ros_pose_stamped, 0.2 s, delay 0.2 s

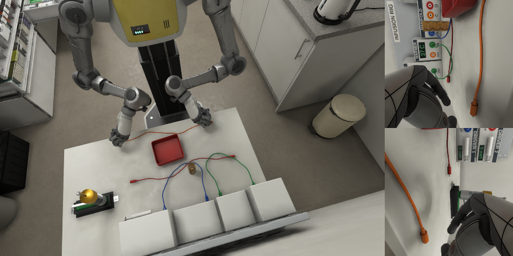R 396 -302 930, 2 -81 -59, 100 -2 5, 9, tips 17 33 122, 18 69 123, 7 47 80, -11 44 71. L 414 162 931, 18 79 -59, -98 18 -5, 9, tips 17 -32 123, 19 -69 123, 7 -47 80, -11 -44 71. Base. Camera 870 1 1811, -44 7 -90, 25 97 -5
right_pose: {position: {x: 0.3961, y: -0.3020, z: 0.9303}, orientation: {x: 0.644, y: 0.617, z: -0.307, w: 0.334}}
right_gripper: {position: 0.0092}
right_thumb: {thumb_x: 0.0167, thumb_y: 0.0325, thumb_z: 0.1222}
right_index: {index_x: 0.0182, index_y: 0.0687, index_z: 0.1232}
right_middle: {middle_x: 0.0070, middle_y: 0.0472, middle_z: 0.0796}
right_ring: {ring_x: -0.0106, ring_y: 0.0435, ring_z: 0.0711}
left_pose: {position: {x: 0.4144, y: 0.1622, z: 0.9309}, orientation: {x: -0.578, y: 0.679, z: 0.272, w: 0.361}}
left_gripper: {position: 0.0092}
left_thumb: {thumb_x: 0.0166, thumb_y: -0.0323, thumb_z: 0.1226}
left_index: {index_x: 0.0185, index_y: -0.0687, index_z: 0.1232}
left_middle: {middle_x: 0.0068, middle_y: -0.0468, middle_z: 0.0803}
left_ring: {ring_x: -0.0109, ring_y: -0.0436, ring_z: 0.0714}
base: {forward: 0.0000, left: 0.0000, turn_left: 0.000}

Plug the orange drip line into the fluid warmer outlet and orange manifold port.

right_pose: {position: {x: 0.3940, y: -0.3019, z: 0.9265}, orientation: {x: 0.646, y: 0.613, z: -0.309, w: 0.332}}
right_gripper: {position: 0.0086}
right_thumb: {thumb_x: 0.0167, thumb_y: 0.0333, thumb_z: 0.1222}
right_index: {index_x: 0.0181, index_y: 0.0678, index_z: 0.1231}
right_middle: {middle_x: 0.0069, middle_y: 0.0472, middle_z: 0.0791}
right_ring: {ring_x: -0.0106, ring_y: 0.0435, ring_z: 0.0704}
left_pose: {position: {x: 0.4122, y: 0.1624, z: 0.9261}, orientation: {x: -0.584, y: 0.673, z: 0.275, w: 0.360}}
left_gripper: {position: 0.0087}
left_thumb: {thumb_x: 0.0169, thumb_y: -0.0322, thumb_z: 0.1226}
left_index: {index_x: 0.0185, index_y: -0.0685, index_z: 0.1232}
left_middle: {middle_x: 0.0065, middle_y: -0.0469, middle_z: 0.0806}
left_ring: {ring_x: -0.0109, ring_y: -0.0435, ring_z: 0.0709}
base: {forward: 0.0002, left: 0.0000, turn_left: 0.000}
